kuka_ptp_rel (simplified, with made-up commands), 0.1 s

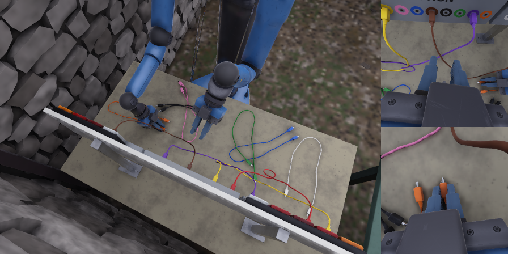R joints -12 21 66 30 -89 -93, 525 -10 18, -12 48 -87, 97 25 0, 11. L joints 1 6 137 0 -101 0, 525 220 296, 67 0 -74, 0 -100 0, 26. Torso joints 683. Base. Camera 743 393 1042, -27 -26 -93, -59 81 -5

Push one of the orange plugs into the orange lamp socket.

R: PTP_REL {A1 0.26, A2 -0.63, A3 1.38, A4 0.07, A5 -0.25, A6 1.57}
R: GRIP(0.0)
